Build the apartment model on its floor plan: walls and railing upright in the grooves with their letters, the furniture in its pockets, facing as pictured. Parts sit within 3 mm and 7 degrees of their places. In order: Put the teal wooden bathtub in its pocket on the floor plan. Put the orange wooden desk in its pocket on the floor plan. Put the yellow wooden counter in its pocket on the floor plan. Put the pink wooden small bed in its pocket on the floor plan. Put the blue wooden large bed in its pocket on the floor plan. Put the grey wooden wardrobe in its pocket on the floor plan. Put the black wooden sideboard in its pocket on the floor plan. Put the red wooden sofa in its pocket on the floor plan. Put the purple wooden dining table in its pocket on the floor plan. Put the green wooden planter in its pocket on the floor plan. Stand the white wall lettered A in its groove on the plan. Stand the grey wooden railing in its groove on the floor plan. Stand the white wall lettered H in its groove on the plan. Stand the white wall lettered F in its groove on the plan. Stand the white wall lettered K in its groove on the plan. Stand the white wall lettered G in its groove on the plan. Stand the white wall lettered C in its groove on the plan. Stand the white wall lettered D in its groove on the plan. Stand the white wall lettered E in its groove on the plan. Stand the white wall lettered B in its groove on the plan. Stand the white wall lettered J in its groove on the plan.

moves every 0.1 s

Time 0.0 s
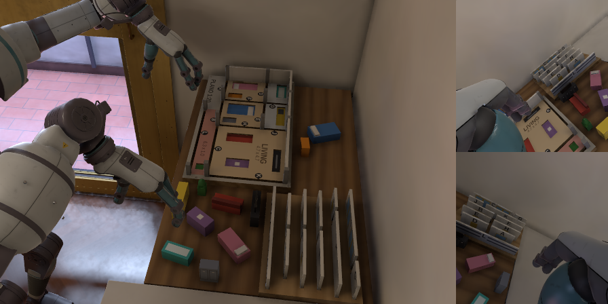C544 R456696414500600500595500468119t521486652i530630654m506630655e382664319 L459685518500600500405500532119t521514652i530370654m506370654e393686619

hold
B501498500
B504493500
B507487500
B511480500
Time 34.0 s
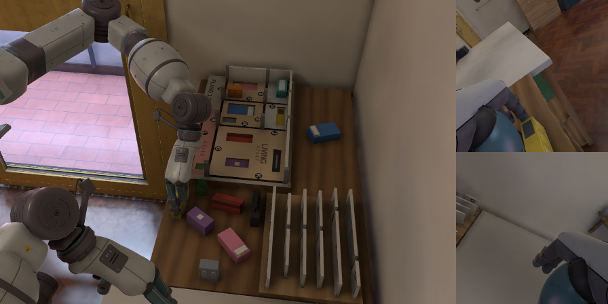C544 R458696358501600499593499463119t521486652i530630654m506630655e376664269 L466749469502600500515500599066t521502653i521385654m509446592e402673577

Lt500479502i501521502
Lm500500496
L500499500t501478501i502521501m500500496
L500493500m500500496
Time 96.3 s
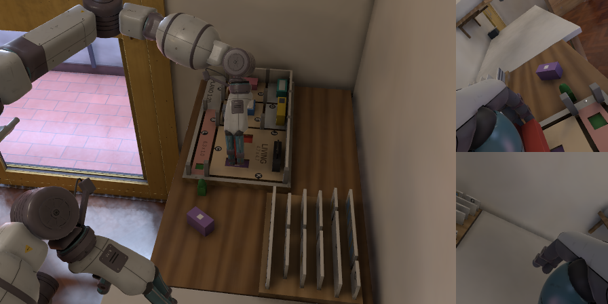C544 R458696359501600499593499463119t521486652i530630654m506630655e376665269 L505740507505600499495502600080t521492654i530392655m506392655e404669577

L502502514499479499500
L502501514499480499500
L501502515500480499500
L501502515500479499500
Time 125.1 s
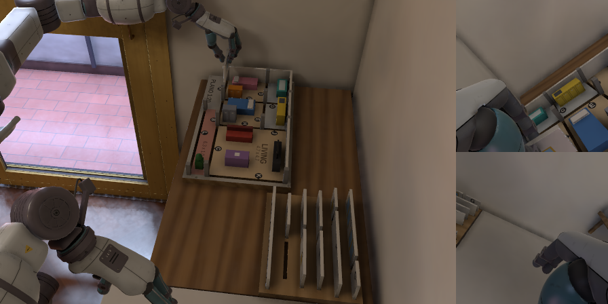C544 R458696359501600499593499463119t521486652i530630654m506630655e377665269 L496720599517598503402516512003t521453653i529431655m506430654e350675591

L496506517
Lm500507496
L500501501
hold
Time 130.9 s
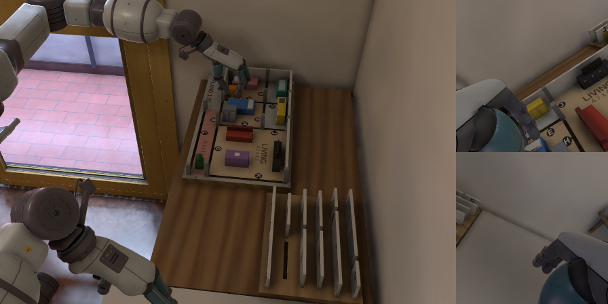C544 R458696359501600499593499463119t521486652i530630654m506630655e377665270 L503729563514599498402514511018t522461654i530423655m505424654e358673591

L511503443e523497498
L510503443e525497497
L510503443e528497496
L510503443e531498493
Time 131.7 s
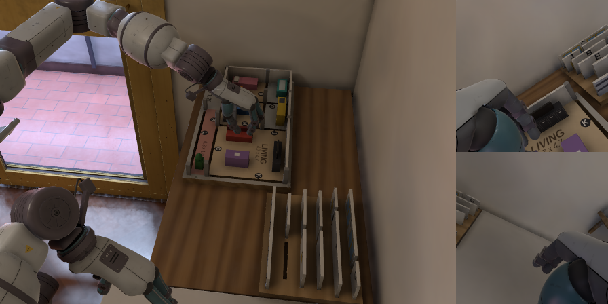C544 R458696359501600499593499463119t521486652i530630654m506630655e377665270 L512731517515599498402515511018t522461654i530423655m505423654e383671586

L510502443
L511503443
L511503443
L510503443
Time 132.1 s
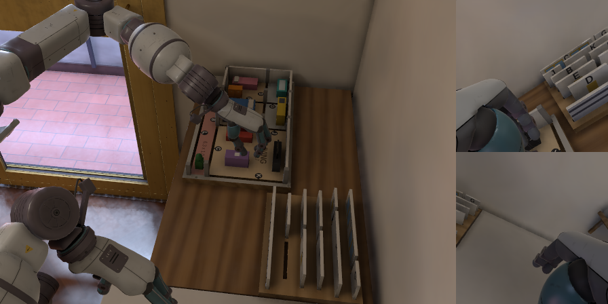C544 R458696359501600499593499463119t521486652i530630654m506630655e377665270 L516732494515599498402515511018t522461654i530423655m505423654e400670579

L510503444e544496476
L510502444e545494472
L511501444501500499500
L510503443
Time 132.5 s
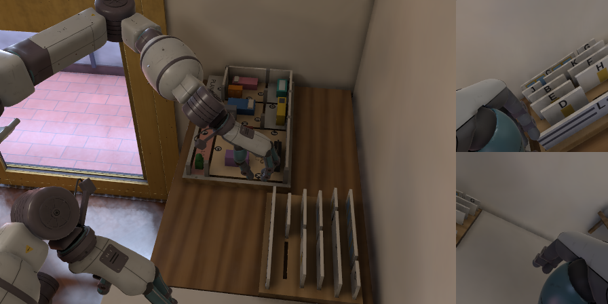C544 R458696359501600499593499463119t521486652i530630654m506630655e377665270 L520733471515599498402515511018t522461654i530423655m505423654e418668568

L511503443
L510504443
L511504444e539500461
L510506446e537499459
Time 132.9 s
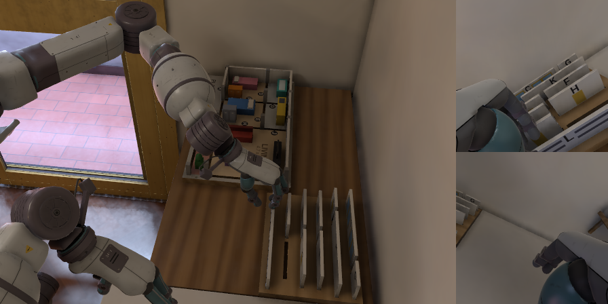C544 R458696359501600499593499463119t521486652i530630654m506630655e377665270 L525735448515599499402515511018t522461654i530423655m505423654e435669553

L509506451500500499500e531501463
L506508463e523502471
L504507477e514503481
L502506490
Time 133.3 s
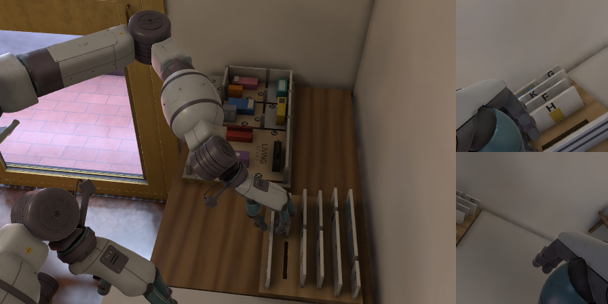C544 R458697358500600499593499463119t521486652i530630654m506630655e377665269 L527738433516599499402516511018t522461654i530423655m506423654e445669541

hold
hold
hold
hold
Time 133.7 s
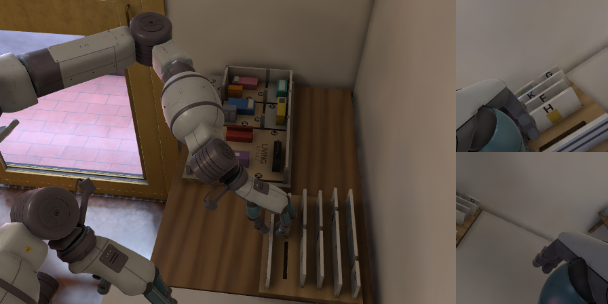C544 R458696359501600499593499463119t521486652i530630654m506630655e377665270 L528738432516599499402516511018t522461654i530423655m506423654e445669540

L500505500
L499510500
L499517501
L499519500t500497500i500503500m500502500
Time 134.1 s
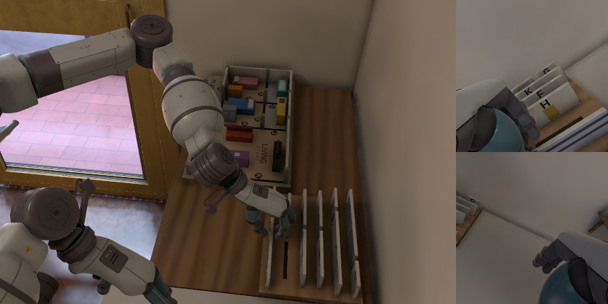C544 R458696359501600499593499463119t521486652i530630654m506630655e377665269 L528743432516599499402516511018t522461654i530423655m506424654e445671540

L500517500t500494500i500506500m500505500
L500512499i500506500
L500507500t500494500i500506500m500505500
Lt500495500i500506500m500505500
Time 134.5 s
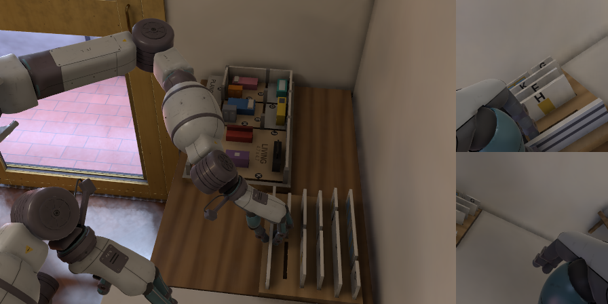C544 R458696358501600499593499463119t521486652i530630654m506630655e377665269 L528747432516599499402516511006t522455654i530429655m505429655e446674539

Lt500500499i500502499m500505500
Lt500491497i499506498m500502499
Lt501482493i499511495m501503497
Lt502474490i499515494m501505496
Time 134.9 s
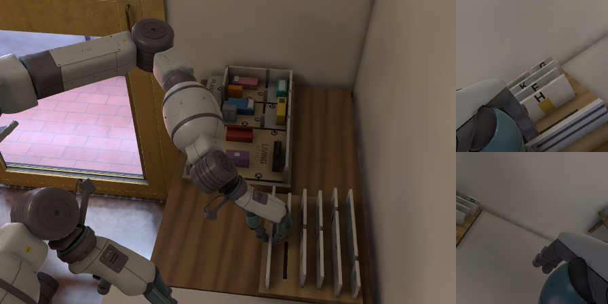C544 R458696359501600499593499463119t521486652i530630654m506630655e377665269 L528747432516599499402516511003t521454653i530431655m506430654e446674539

L500499500t503476491m501506497
L500494500m500507497
L500489500e500493500
L499483501e499489502
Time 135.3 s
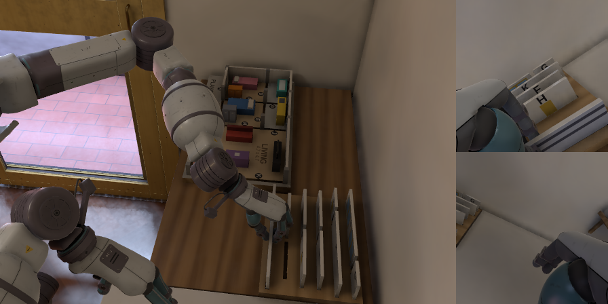C544 R458696359501600499593499463119t521486652i530630654m506630655e377665269 L528745432516599499402516511003t521454653i530431655m506430654e445673539

L498479504
L492475514501500501500
L485472526
L478476539500500502500
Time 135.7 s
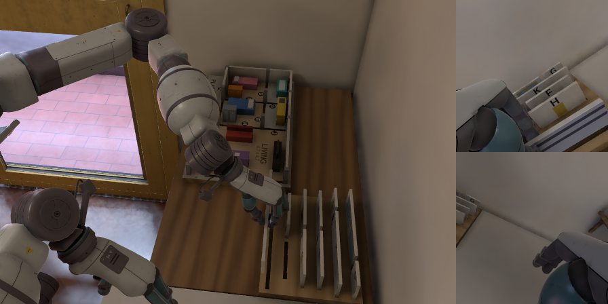C544 R458696358501600500593499463119t521486652i530630654m506630655e377665269 L523735439515599499402515511003t521454653i530431655m505430654e442669545

L474481545500500502500
L472487548500500503500e461495541
L471490548e457495541
L471492549501500503500
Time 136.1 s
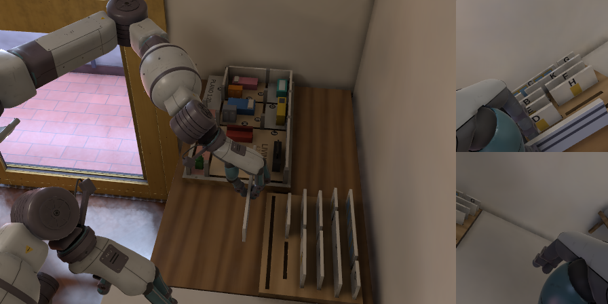C544 R458696359501600500593499463119t521486652i530630654m506630655e377665269 L512730458513599499401513511003t521454653i530431655m505430654e426667561

L471494549501500503500
L471495549501500503500
L471495550500500503500
L471494550500500503500
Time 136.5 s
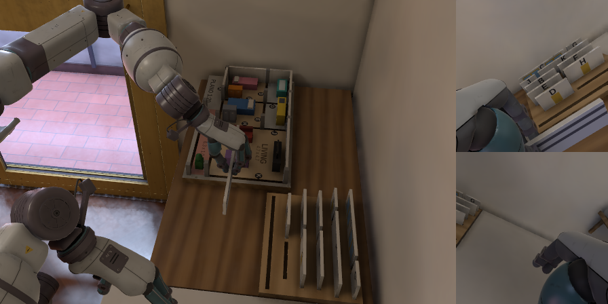C544 R458696359501600500593499463119t521486652i530630654m506630655e376665269 L500728478510600500401510511003t521454653i530431655m505430654e406668575

L471494549500500503500
L471495548501500503500
L472495549501500503500
Re500499500 L472495549501500503500e442508518
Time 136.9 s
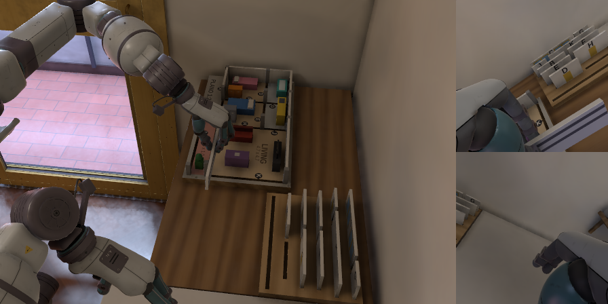C544 R458696358501600500593499463119t521486652i530630654m506630655e376665269 L488726498506600501401506512003t521454653i530431655m505430654e384670585

L471496550500500503500e441510515
L471498549500500503500e441510512
L471502549e443507508
L473508546500500502500e446506505
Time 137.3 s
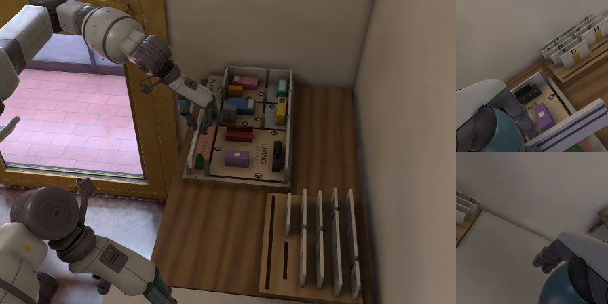C544 R458696359501600500593499463119t521486652i530630654m506630655e376665269 L476725517504600501401504512002t521454653i530431655m505430654e360674590

L474516543501500503500e451505503
L480525534e464502501
L487530523e476502501
L494529511500500501500
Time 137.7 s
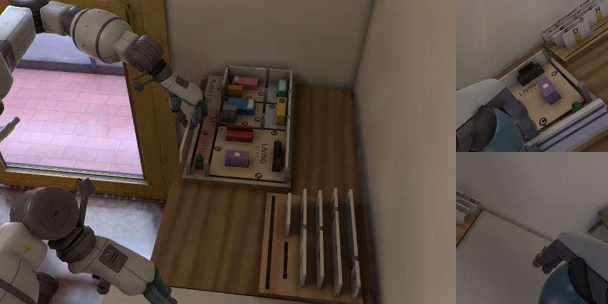C544 R458696359501600500593499463119t521486652i530630654m506630655e376665269 L469736530501600501401501512002t521454653i530431655m505430654e344675591

L498522504
L500512500
hold
L500500500
hold
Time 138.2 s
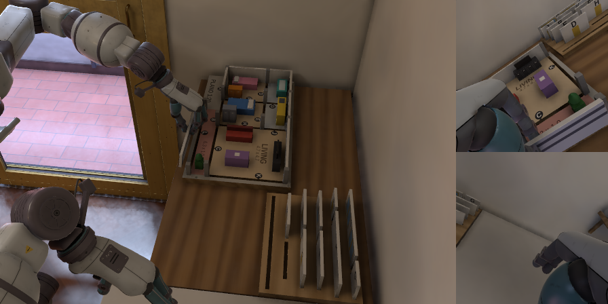C544 R458696359501600499593499463119t521486652i530630654m506630655e376665269 L469740530501600501401500512002t521454653i530431655m505430654e343675591

hold
L503501500500499501500
L505502500500499502500
L506505500500499502500
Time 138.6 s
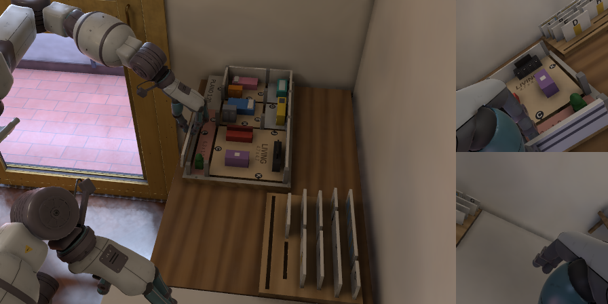C544 R458696358501600499593499463119t521486652i530630654m506630655e376665269 L470741530499600501401499511002t521454653i530431655m505430654e345674591

L504506499500499502500
L504505499500498501500
L505502499500498500500
L504501498
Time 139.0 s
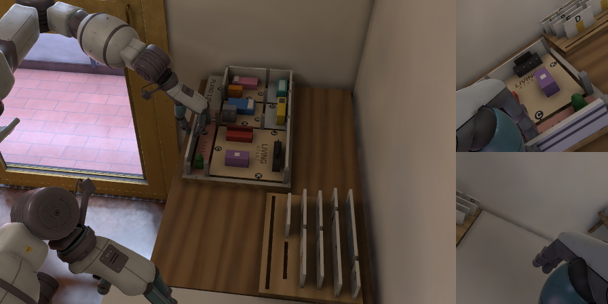C544 R458696359501600499593499463119t521486652i530630654m506630655e376665269 L472743530498600501400498509002t521454653i530431655m505430654e348674591

L502500497
L502500497
L504499499501501500500
L507499500501502500500
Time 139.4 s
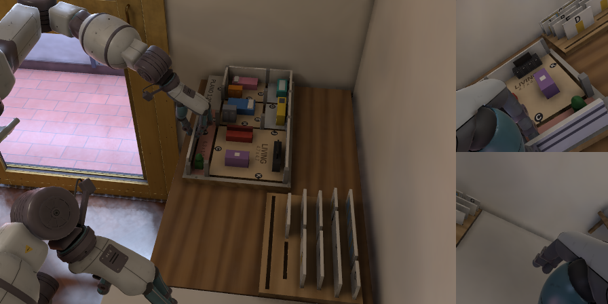C544 R458696359501600499593499463119t521486652i530630654m506630655e376665269 L473742529498600501400498509003t521454653i530431655m505430654e350674591

L507500500500502500500
L505500500
hold
hold
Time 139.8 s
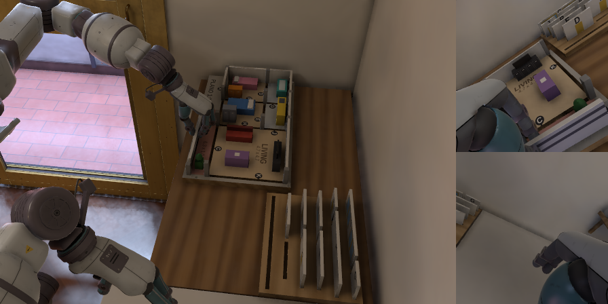C544 R458696359501600499593499463119t521486652i530630654m506630655e376665269 L475743529498600501401498511002t521454653i530431655m505430654e352673591

hold
L500501500
L500503500
L499504500
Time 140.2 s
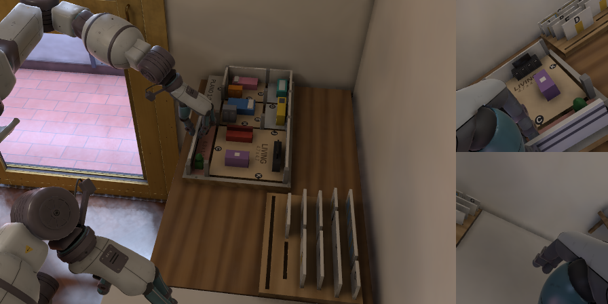C544 R458696359501600499593499463119t521486652i530630654m506630655e376665269 L474743529498600501401498511002t521454653i530431655m505430654e352673591

L499504500e500503500
L501503500e501503501
L503502500e504502500
L504501500500499499500
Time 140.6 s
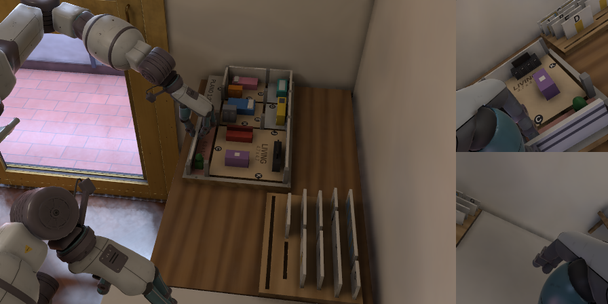C544 R458696358501600499593499463119t521486652i530630654m506630655e376665269 L475744529498600501401498511002t521454653i530431655m505430654e352674591

L503501500500500496500
L500501500499500493500
L495500500499500490500
L493501500499500490500
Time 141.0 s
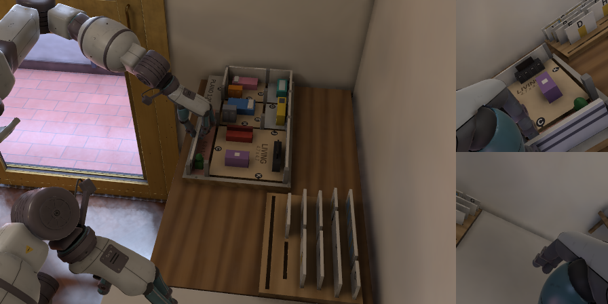C544 R458696359501600499593499463119t521486652i530630654m506630655e377665269 L475744529508600500401508510003t521454653i530431655m505430654e348675591

L494503500499500493500
L497504500
L498505500
L499504500
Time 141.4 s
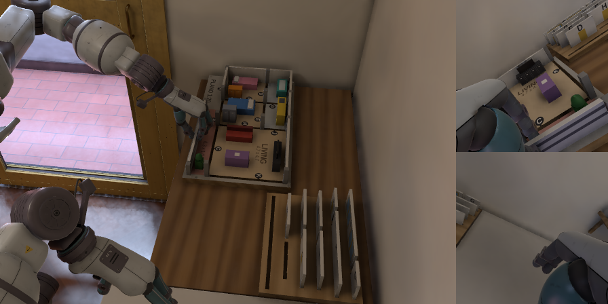C544 R458696358501600499593499463119t521486652i530630654m506630655e376665269 L474746529512599500401512510003t521453653i530431655m505430654e344676591

hold
hold
L500501501500500501500t502483494i500512495m501506497
Lt501494498i500504498m500502499
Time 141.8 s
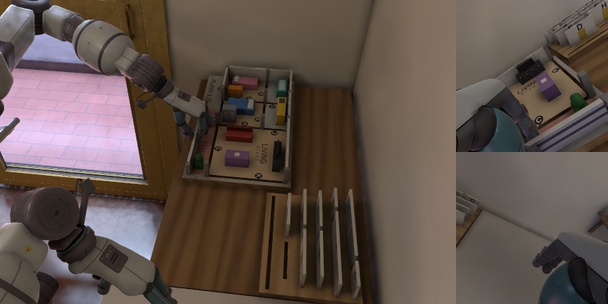C544 R458696358501600499593499463119t521486652i530630654m506630655e376665269 L474746529511599500401511510003t522454653i530431655m506430654e344675591

L500501500t500501500i500499500m500499500
L500500500
L500499500i500499500m500499500
L500497500t500501500i500499500m500499500e497503500
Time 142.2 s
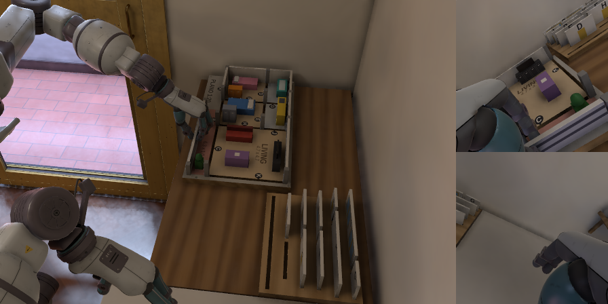C544 R458696359501600499593499463119t521486652i530630654m506630655e376665269 L474746529511599500401511510007t521456653i530429655m506428654e344675591

L500490499t500503500i500497500m500497500e498503500
L501481497t500502500i500498500m500498500e499502500
L506472490500500499500t500504500i500495500m500496500e507500500
L513468480e518500501
